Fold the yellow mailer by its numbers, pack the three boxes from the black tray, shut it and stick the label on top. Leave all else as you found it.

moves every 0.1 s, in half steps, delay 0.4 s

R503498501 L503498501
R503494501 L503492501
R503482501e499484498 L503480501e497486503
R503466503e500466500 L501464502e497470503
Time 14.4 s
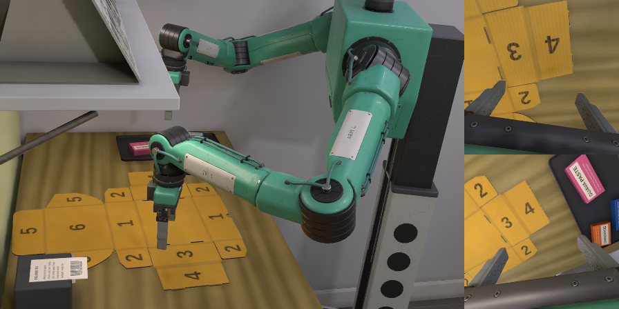C525 R471666668500600501508499600110e519641741 L481690543500600500493500400110e558636491

R503454503e497456499 L503452501e495460504
R503448503e497456497 L503448503e494460502
R503450501e497456497 L503450501e494460502
R503458501e499458498 L503458501e497464503
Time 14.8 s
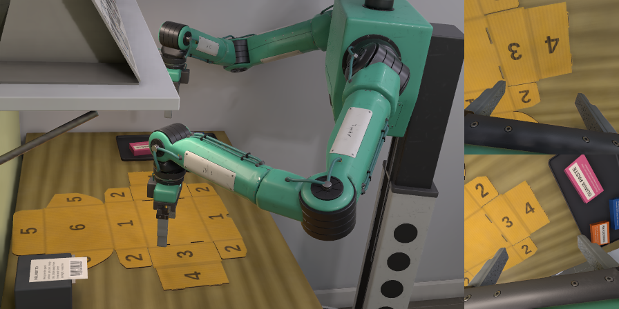C525 R471661667500600501508499600110e519637741 L481686543500600500494500400110e558632491

R503458501e499458498 L503458501e497464503
R503458501e499458498 L503458501e495462504
R503458503e499460498 L503458501e495462504
R503464503e502462499 L503462503e497464503
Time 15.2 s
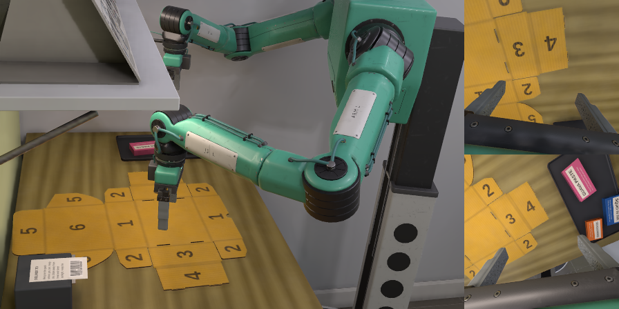C525 R472651667500600501508499600110e518627741 L481676543500600500494500400110e558623491

R501476502e502470499 L503474503e498472505
hold
L501498502
hold
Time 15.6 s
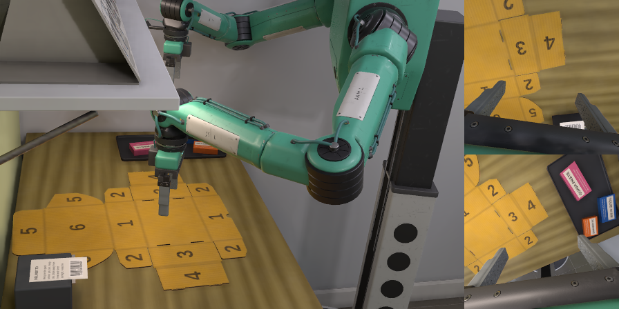C525 R472642667500600501508499600110e519618741 L481667543500600500494500400110e558614491

hold
hold
B499502503
B495510514
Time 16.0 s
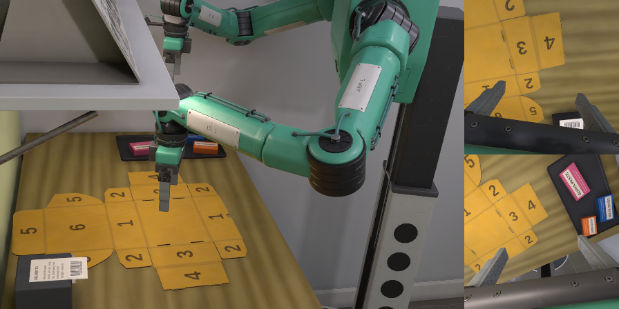C525 R471642667500600501508499600110e519617741 L481667543500600500494500400110e558612491

R504498501 B489522531
B484533547
B480540557
B477543561
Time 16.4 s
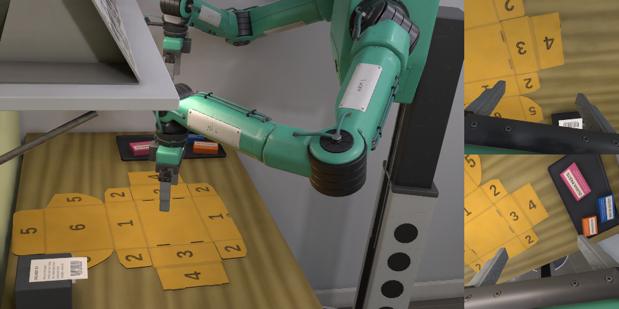C525 R471642664501600500506500600110e518617737 L483666541500600500495500400110e561612488

B478541559
B482534550
B487525537
B494512519
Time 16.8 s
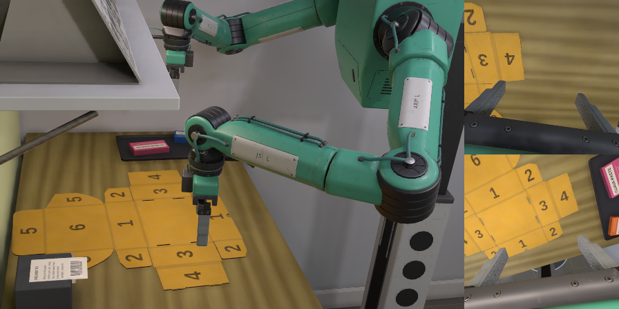C525 R477642622500600501489499599110e511617704 L509667502500600500512500401110e595612465

hold
hold
hold
hold
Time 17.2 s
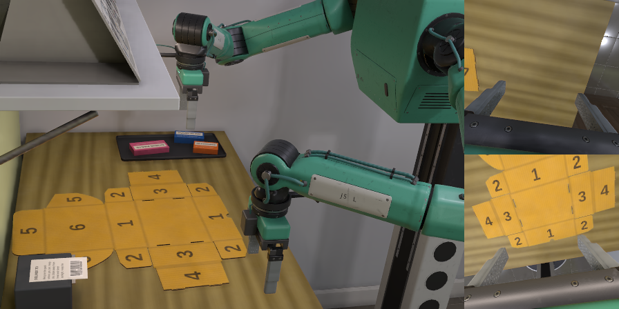C525 R486641595500600501478499598110e509617681 L531666479499600501523501403110e619612452

hold
hold
hold
hold
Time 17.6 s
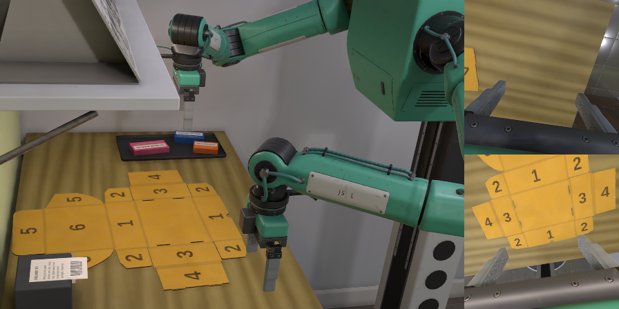C525 R484642597501600500478500598110e509617680 L529666481500600500523500403110e619612453

hold
hold
R504498501
R507500496497502499500
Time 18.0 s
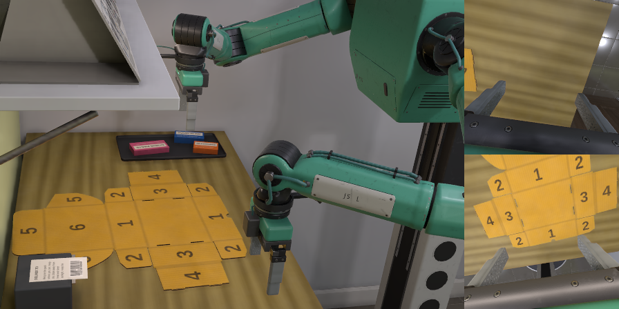C525 R485642596500600501478499598110e509617680 L530666480500600500523500403110e619612452

R511506490494502496500e502504499
R514510487489504493500e503504501
R521514480486508490500e503506503
R526516472483510487500e505510502
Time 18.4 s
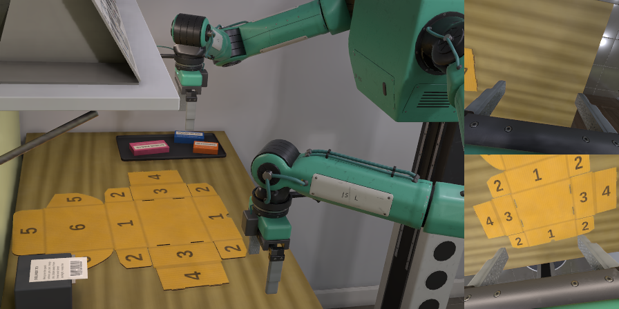C525 R485642596501600500479500598110e509617680 L530666480500600500523500403110e619612452

R532518464480512484500e506512504
R539518459476516481500e508514506
R544516455473520477500e511516509
R548514450471522472500e511518509
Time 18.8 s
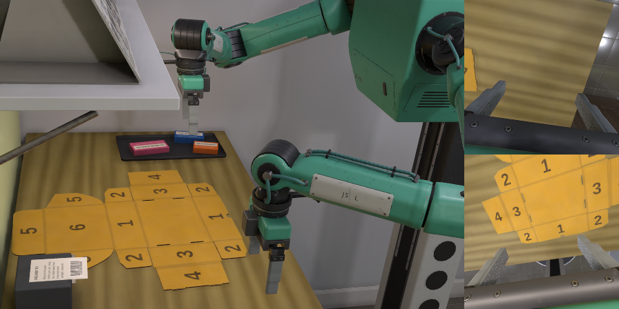C525 R489645591508599490484511598110e510619681 L530666481500600500523500403110e619612452

R553510446469526466500e511520509
R556504443469530460500e514522510
R554494441469534453500e516522509
R551486440469538447500e517524511
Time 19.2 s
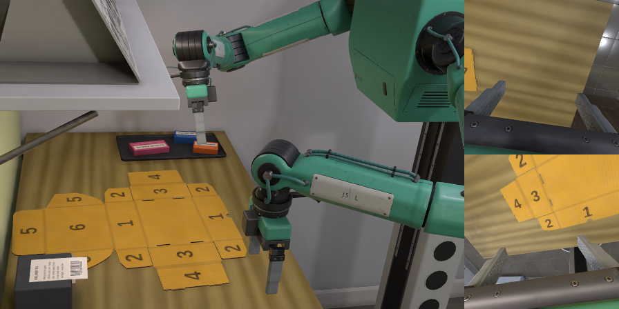C525 R498649580521593469502531595110e512622683 L530666480500600500523500403110e619612452

R546480442470542443500e519526512
R536472445472548436500e522526514
R523464450474550431500e522526514
R508458455475550426500e522526514
